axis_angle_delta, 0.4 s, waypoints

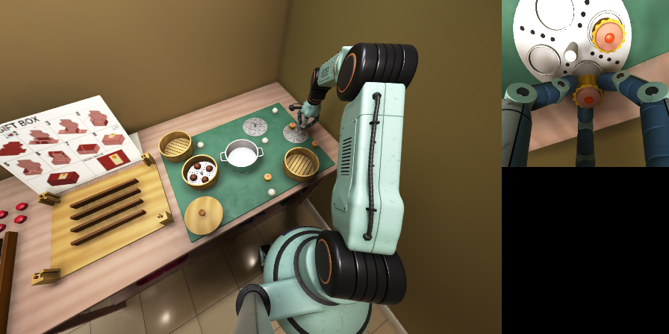R 586 -167 58, 0 0 -100, 80 -60 0, 25, tips 0 -17 146, 19 11 146, -19 11 146. Base. Camera 32 200 705, 48 -8 -87, -16 -99 0

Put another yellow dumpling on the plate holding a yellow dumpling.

position: 0.0 0.1 -2.0; rotation: 0.00 0.08 1.00 0.5; gripper: 1.0; thumb: 0.0 0.8 -0.3; index: -1.0 -0.6 -0.4; middle: 0.9 -0.6 -0.4
base: 0.0 0.0 0.0
